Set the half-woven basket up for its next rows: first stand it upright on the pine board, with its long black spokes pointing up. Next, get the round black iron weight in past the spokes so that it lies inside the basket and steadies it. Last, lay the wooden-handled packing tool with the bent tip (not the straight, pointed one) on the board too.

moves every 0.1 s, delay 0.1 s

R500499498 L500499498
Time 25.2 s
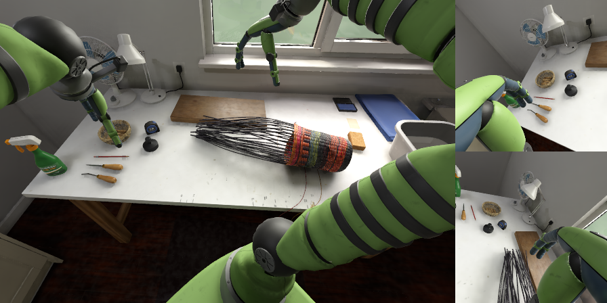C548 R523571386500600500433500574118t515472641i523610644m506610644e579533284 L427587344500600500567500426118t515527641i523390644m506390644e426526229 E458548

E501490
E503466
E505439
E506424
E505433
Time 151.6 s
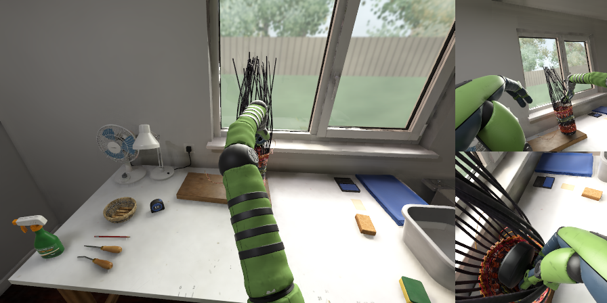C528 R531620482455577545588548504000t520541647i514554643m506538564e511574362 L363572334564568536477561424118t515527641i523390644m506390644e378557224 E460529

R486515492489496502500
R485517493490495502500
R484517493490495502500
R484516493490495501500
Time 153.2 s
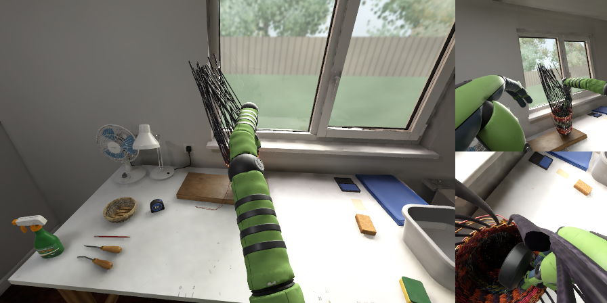C528 R520631475450585517586551499000t518542647i514554643m506537565e516585369 L363572334564568536477561424118t515527641i523390644m506390644e378557223 E460529

hold
hold
hold
R504496500502502503500
R507494503504505507500
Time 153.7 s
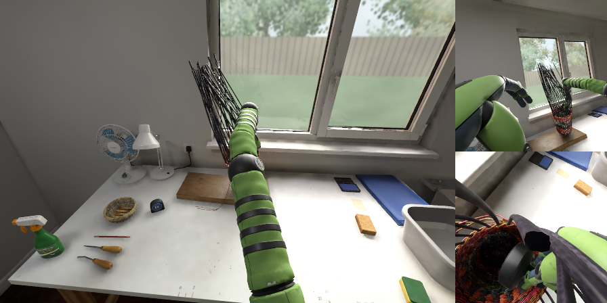C528 R520631475450585517586551499000t518542647i514554643m506537565e516585369 L363572334564568536477561424118t515527641i523390644m506390644e378557223 E460529

R510492506506507512500t494521494
R512490508507508514500
R513490508508509515500
R513489509508509516500e513494499
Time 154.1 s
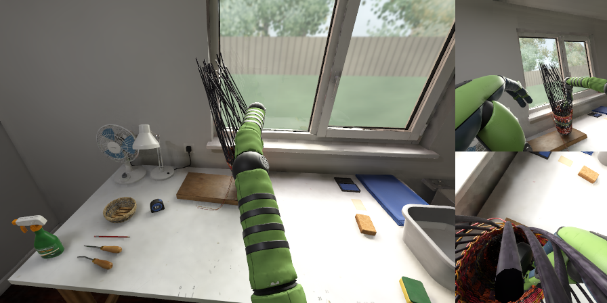C528 R523629478440575527577563496000t518541647i514554643m506537566e520582368 L363572334564568536477561424118t515527641i523390644m506390644e378557223 E460529

R512489508508509516500e511493498
R512489508508510516500
R512489508508510516500
R511489508509510516500
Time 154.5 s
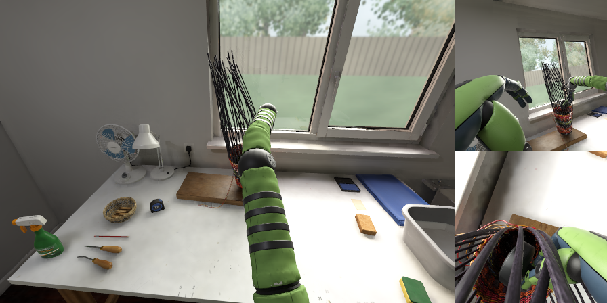C528 R527625483431560540563577493000t518541647i514555643m506537566e524579367 L363572334564568536477561424118t515527641i523390644m506390644e378557223 E460529

R510490508508509514500
R509491507507507512500
R506494504505505508500
hold
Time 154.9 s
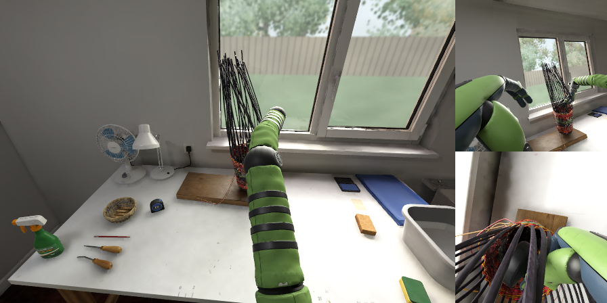C528 R530622486427547550551586494000t518542647i514555643m506537566e528577366 L363572334564568536477561424118t515527641i523390644m506390644e378557223 E460529

hold
hold
hold
hold
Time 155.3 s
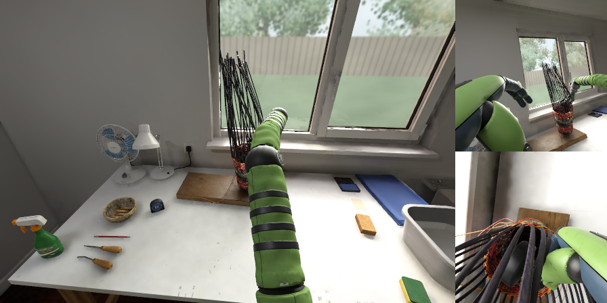C528 R530622487427545551550587494000t518542647i514555643m506537566e528577366 L363572334564568536477561424118t515527641i523390644m506390644e378557223 E460529

R501499499503498496500
R503501500504496492500
R505503500505493487500t494520495i506466480
R507504500505492485500
R507503501506491483500
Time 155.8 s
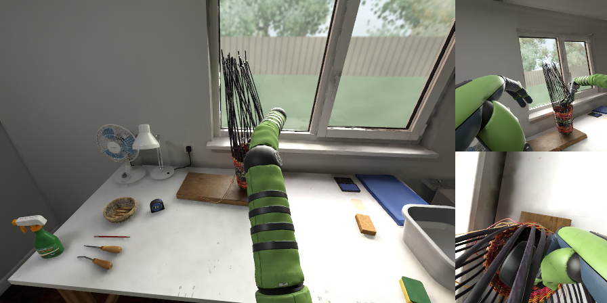C528 R531624487429551549558581499000t517542647i514555643m506537566e526577366 L363572334564568536477561424118t515527641i523390644m506390644e378557223 E460529

R507503501506492483500
R506503500506492483500
R507504500506492483500
R507504500506491482500
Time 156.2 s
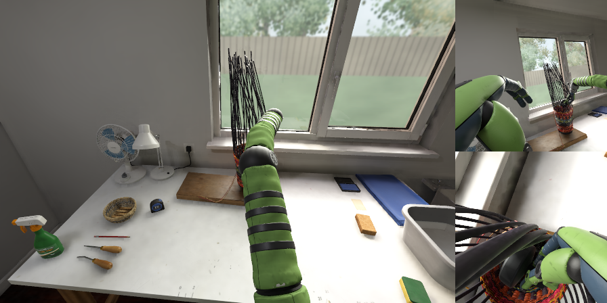C528 R534627487435561545572569510000t517542647i514555643m506537566e522577365 L363572334564568536477561424118t515527641i523390644m506390644e378557223 E460529

R506504500506491482500
R506504500505492482500
R505504500505492483500
R506504500505493484500
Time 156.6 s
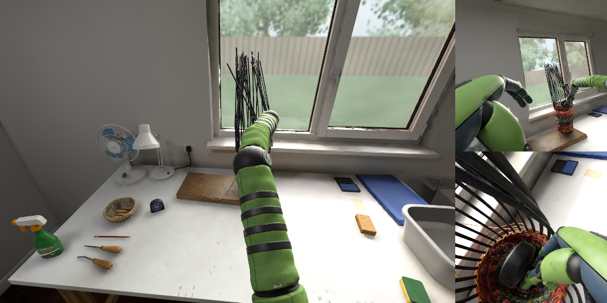C528 R536630488444571542582553521000t517542647i514555643m506537566e518577365 L363572334564568536477561424118t515527641i523390644m506390644e378557223 E460529

R505503500506493486500
R504502499505496490500
R502500499504498494500
hold
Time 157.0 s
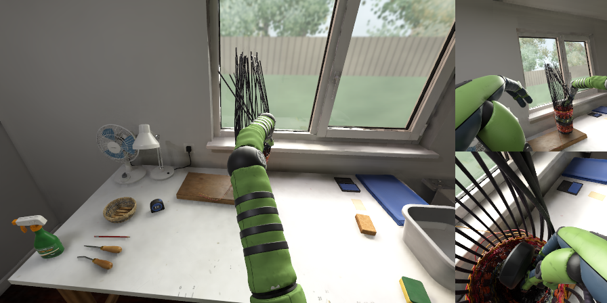C528 R538632488451577541587540529000t517541647i514555643m506537566e515576364 L363572334564568536477561424118t515527641i523390644m506390644e378557223 E460529

hold
hold
R496499495499499499500e494503502
R492500491497499499500
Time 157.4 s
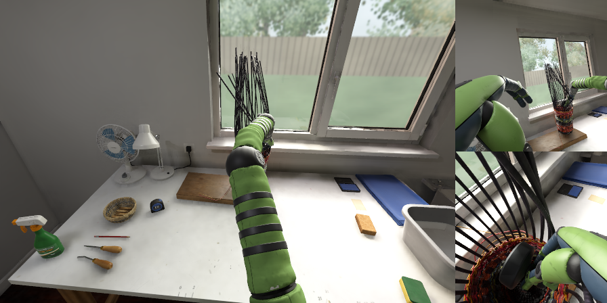C528 R538632488452577541587539529000t517541647i514555643m506537566e514576364 L363572334564568536477561424118t515527641i523390644m506390644e378557223 E460529

R486501487494498499500
R483502484492498499500
R482502482490498499500
R481502482489498499500
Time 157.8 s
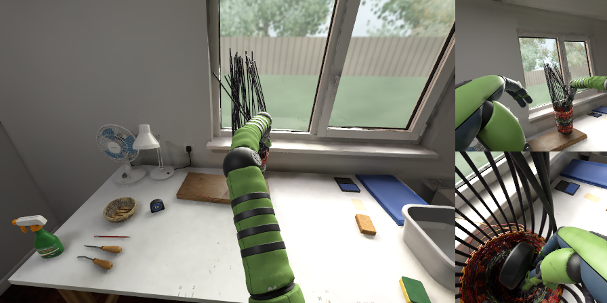C528 R533633483452582532587541527000t517541647i514555643m506537566e512577364 L363572334564568536477561424118t515527641i523390644m506390644e378557223 E460529

R480503482489498499500
R480504482489498499500
R480504481489498499500
R480505481488497500500
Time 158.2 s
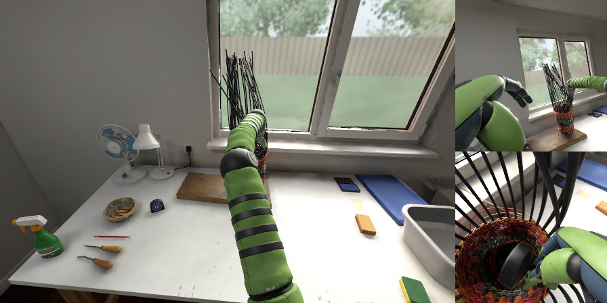C528 R527634476453586520587543523000t517541647i514555643m506537566e510578364 L363572334564568536477561424118t515527641i523390644m506390644e378557223 E460529

R480505481488497500500
R482503482488498500500
R484502483489498499500
R486501485491498500500
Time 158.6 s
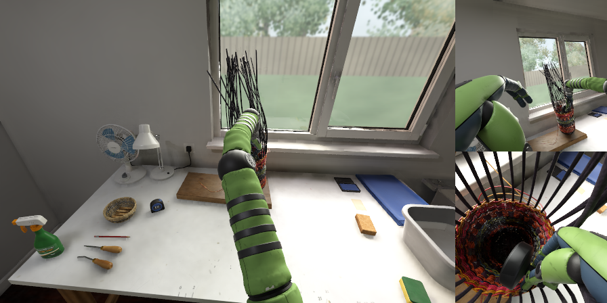C528 R521636470453588507587545519000t517541647i515555643m506537566e509580364 L363572334564568536477561424118t515527641i523390644m506390644e378557223 E460529

R492500489493499500500
R496499493
hold
hold
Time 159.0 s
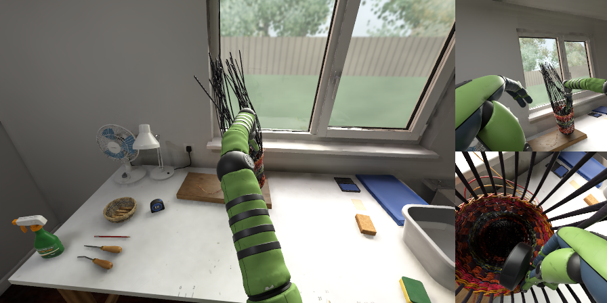C528 R518637467453588502587546518000t516541647i515555643m506537566e508581365 L363572334564568536477561424118t515527641i523390644m506390644e378557223 E460529

Rt497521495
hold
hold
R500503501500499500500
R500508504500498500500
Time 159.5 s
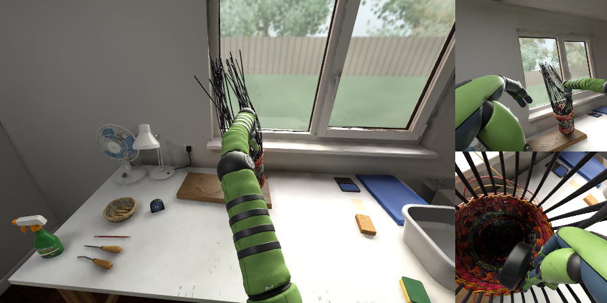C528 R518637467453588501587546518000t517541647i515555643m506537566e509581365 L363572334564568536477561424118t515527641i523390644m506390644e378557223 E460529

R500514507500497500500
R500517509500497500500
R500519510501497499500
R501518510502497499500
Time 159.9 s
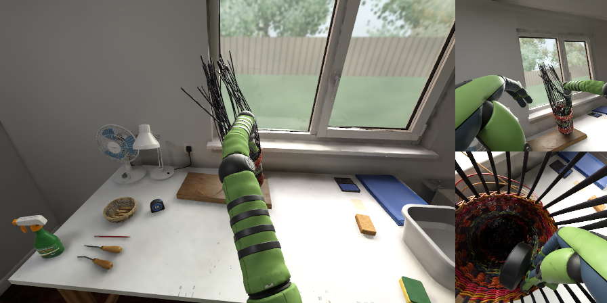C528 R518642470454589500587545521000t517541647i515555643m506537566e510585368 L363572334564568536477561424118t515527641i523390644m506390644e378557223 E460529

R501517510503496498500
R502516510503495498500
R503515509504495497500
R503514508505495497500
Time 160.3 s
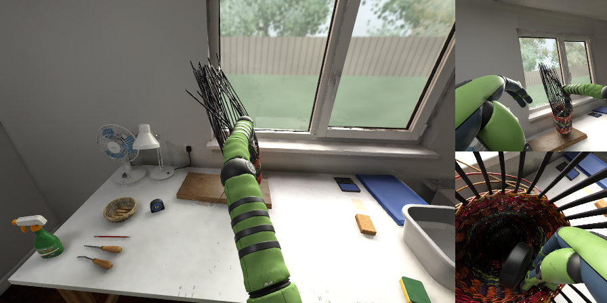C528 R518650474456590498586543526000t517541647i515555643m506537566e511590370 L363572334564568536477561424118t515527641i523390644m506390644e378557223 E460529

R504513508506494497500
R504513508505494496500e493511503
R504514508505494496500e493511503
R504514508505494496500
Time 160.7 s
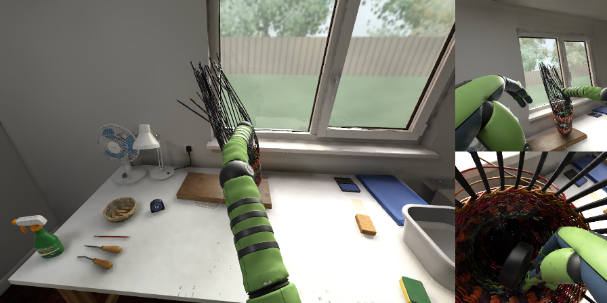C528 R519655477459591499586539533000t516541647i515555643m506537566e509593371 L363572334564568536477561424118t515527641i523390644m506390644e378557223 E460529

R504513508505494496500
R504511507505495497500t498521495i505466479
R503507504
hold
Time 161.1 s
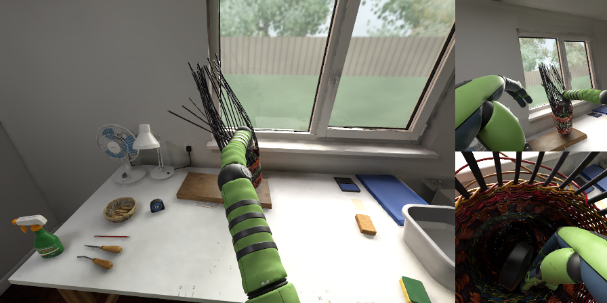C528 R520661480462592501585535540000t517541647i516555643m506537566e508595372 L363572334564568536477561424118t515527641i523390644m506390644e378557223 E460529

R502498500
R502496499501500499500
hold
R502496499
hold
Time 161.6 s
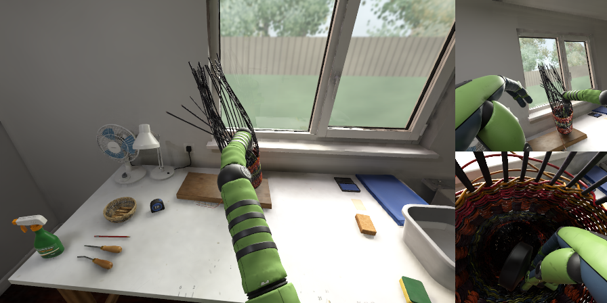C528 R520661480462593501585534540000t517541647i516555643m506537566e508596372 L363572334564568536477561424118t515527641i523390644m506390644e378557223 E460529

hold
R504501500502501499500t499521495
R507506501
R510511503502502499500
R512514504503503500500
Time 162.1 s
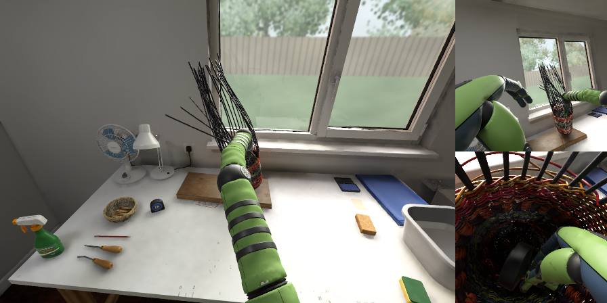C528 R522663481463593502585534540000t517541647i516554643m506537566e508597373 L363572334564568536477561424118t515527641i523390644m506390644e378557224 E460529

R513516504503504500500
R513516504503504499500
R513515504503504499500
R512513504
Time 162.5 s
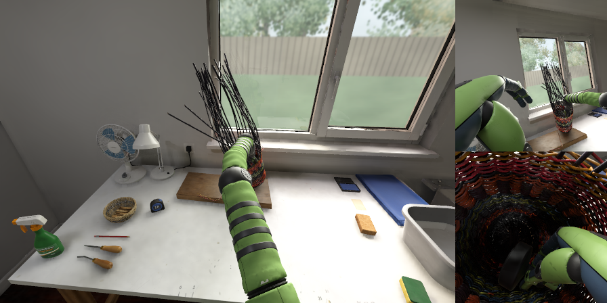C528 R525669483463593506587533537000t518541647i516554643m506537566e509600374 L363572334564568536477561424118t515527641i523390644m506390644e378557223 E460529

R512515503503503499500
R512516504503503499500
R512515504503504499500
R512515504
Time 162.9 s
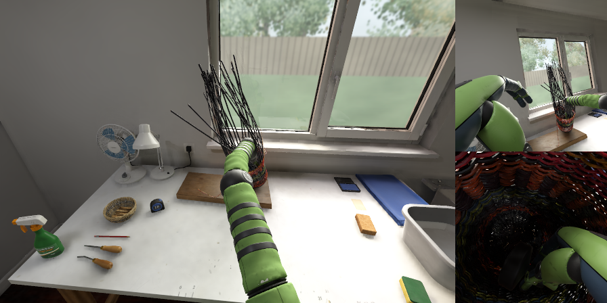C528 R529676484464593509588531535000t518541647i516554643m506537566e510603375 L363572334564568536477561424118t515527641i523390644m506390644e378557223 E460529

R512515504502503500500
R511515503503503500500
R511514503503504499500
R510511503
